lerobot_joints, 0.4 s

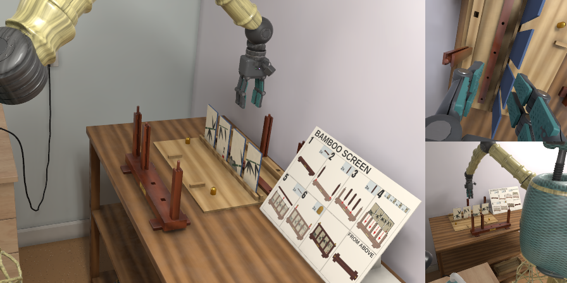R joints 128 14 -35 84 26 -49 93, 736 -651 248, -1 1 -100, -59 81 1, 46. Torso joints 736. Base. Camera -861 -829 849, 89 16 -43, 22 -97 10
{"j1.pos": 128.3, "j2.pos": 13.7, "j3.pos": -35.2, "j4.pos": 83.8, "j5.pos": 26.1, "j6.pos": -49.4, "j7.pos": 93.3, "grip.pos": 41, "t1.pos": 736.1, "forward.pos": 0.0, "left.pos": 0.0, "turn_left.pos": 0.0}

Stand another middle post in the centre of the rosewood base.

{"j1.pos": 122.0, "j2.pos": 18.4, "j3.pos": -35.3, "j4.pos": 69.8, "j5.pos": 25.4, "j6.pos": -55.3, "j7.pos": 94.4, "grip.pos": 41, "t1.pos": 736.1, "forward.pos": 0.0, "left.pos": 0.0, "turn_left.pos": 0.0}
